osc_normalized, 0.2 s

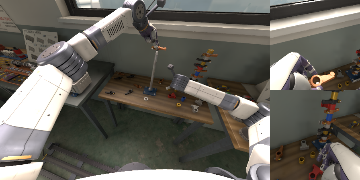R 579 -301 133, 47 17 -87, 34 -94 0, 28, tips 16 17 107, 16 76 107, 6 44 74, -10 40 66, -21 40 59. L 664 -171 382, -16 -47 -87, -95 33 0, 13, tips 15 -28 124, 15 -66 125, 6 -45 62, -10 -43 56, -22 -41 51. Base. Head -4 46. Camera 130 -5 584, 69 -5 -72, -7 -100 0

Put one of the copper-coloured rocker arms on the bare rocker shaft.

[0.000, 0.000, 0.000, 0.000, 0.000, 0.000, 0.42, 0.000, 0.000, 0.000, 0.000, 0.000, 0.000, 0.000, 0.000, 0.000, 0.000, 0.000, 0.000, 0.000, 0.000, 0.000, -0.001, -0.003, -0.020, 0.000, 0.000, -0.007, 1.00, 0.000, 0.000, 0.000, 0.000, 0.000, 0.000, 0.000, 0.000, 0.000, 0.000, 0.000, 0.000, 0.000, 0.000, 0.000, 0.000, 0.000, 0.000, 0.000, 0.000]
